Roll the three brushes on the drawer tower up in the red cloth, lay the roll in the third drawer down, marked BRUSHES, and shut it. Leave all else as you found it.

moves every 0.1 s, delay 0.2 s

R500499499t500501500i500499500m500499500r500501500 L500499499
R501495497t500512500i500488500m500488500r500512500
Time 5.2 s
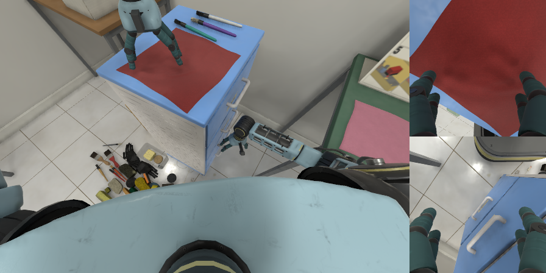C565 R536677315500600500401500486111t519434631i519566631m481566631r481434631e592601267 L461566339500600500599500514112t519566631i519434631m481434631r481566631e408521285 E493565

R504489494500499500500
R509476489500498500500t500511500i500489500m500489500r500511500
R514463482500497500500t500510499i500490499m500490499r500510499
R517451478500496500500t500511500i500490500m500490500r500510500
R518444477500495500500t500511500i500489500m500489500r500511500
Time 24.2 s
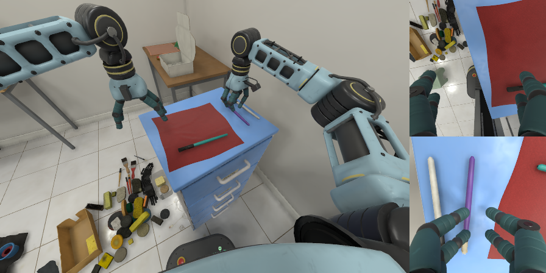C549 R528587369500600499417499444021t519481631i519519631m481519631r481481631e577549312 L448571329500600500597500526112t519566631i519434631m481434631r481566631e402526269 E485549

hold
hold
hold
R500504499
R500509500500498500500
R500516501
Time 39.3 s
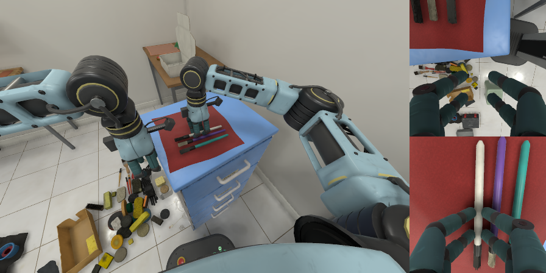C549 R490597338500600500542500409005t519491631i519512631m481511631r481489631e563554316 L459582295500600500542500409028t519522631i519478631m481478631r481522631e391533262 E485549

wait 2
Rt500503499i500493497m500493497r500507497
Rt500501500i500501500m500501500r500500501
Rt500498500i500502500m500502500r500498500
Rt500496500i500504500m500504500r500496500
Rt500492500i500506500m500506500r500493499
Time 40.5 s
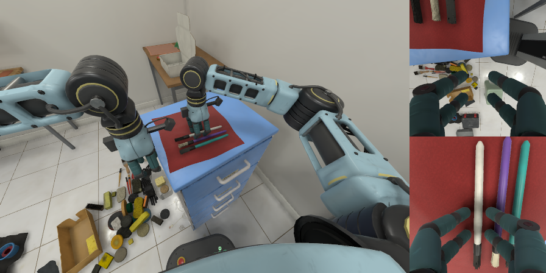C549 R490596338500600500542500409021t519482631i519519631m481518631r481482631e563554316 L459582295500600500542500409028t519522631i519478631m481478631r481522631e391532262 E485549

R502490498
R504484497
R511481495
R521482493
R532487489 L502500500
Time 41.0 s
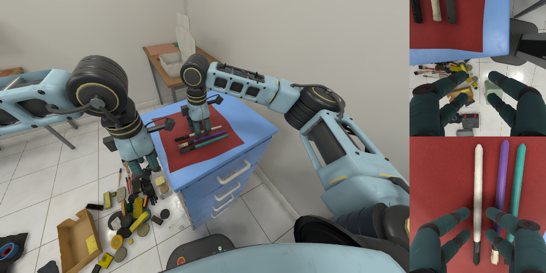C549 R491594338500600500542500409021t519482631i519519631m481519631r481481631e563553316 L459582295500600500542500409028t519522631i519478631m481478631r481522631e391532262 E485549

R541492487 L506501502
R547495485 L513504506
R549497484 L521506511
R549497484e544498480 L527508515
R548498484 L531509517500500500500
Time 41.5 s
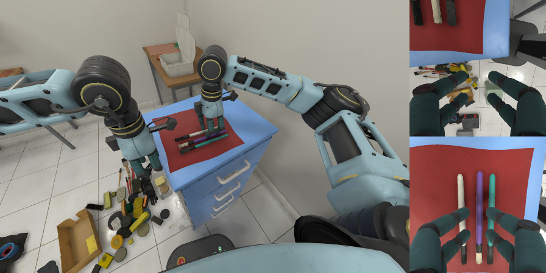C548 R503589334500600500542501409021t519482631i519519631m481519631r481481631e575552313 L461582296500600500542500409028t519522631i519478631m481478631r481522631e392532264 E485549

R542498486 L532510518
R532498489 L531510518
R521499492 L527509515
L521507512
L513504507
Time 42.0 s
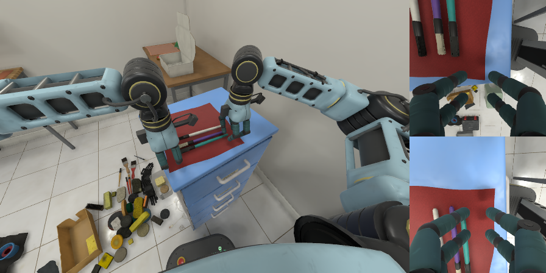C549 R521588329499600501542501409021t519482631i519519631m481519631r481481631e591552304 L473585303499600500542500409028t519522631i519478631m481478631r481522631e403533273 E485549

hold
L502500500
hold
hold
hold
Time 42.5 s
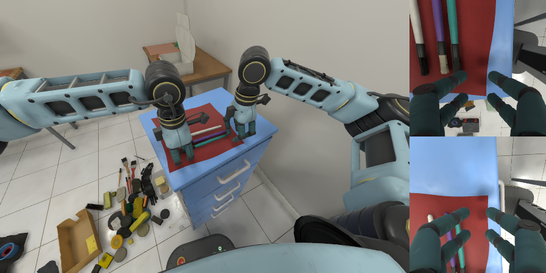C549 R524588328500600500542500409021t519482631i519519631m481519631r481481631e594552303 L479587306500600500542500409028t519522631i519478631m481478631r481522631e408534276 E485549

hold
hold
L498500499
hold
hold
L499499498
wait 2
R499505501t500496500i500503500m500503500r500497500 L499505500e500499500
R498511503 L498512501
